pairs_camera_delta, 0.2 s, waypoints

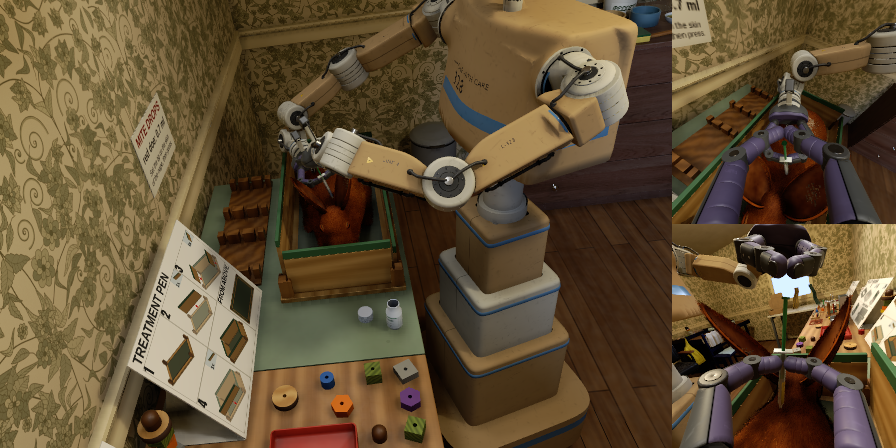R -32 -110 1362, 39 54 -74, -85 52 -6, 1, tips 0 -10 130, 0 7 131. L -63 -172 1302, -26 -13 96, 81 -57 14, 0, tips 0 7 146, 0 -7 146. Base. Camera 984, -12 -78 -61

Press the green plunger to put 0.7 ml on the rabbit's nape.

R: position x=+0 y=+0 z=+0 grip=-1 thumb thumb_x=+0 thumb_y=+6 thumb_z=-4 index index_x=+0 index_y=-10 index_z=-7 | L: position x=+2 y=+3 z=+3 thumb thumb_x=+0 thumb_y=-3 thumb_z=-1 index index_x=+0 index_y=+3 index_z=-1 | base forward=+0 left=+0 turn_left=+0.0
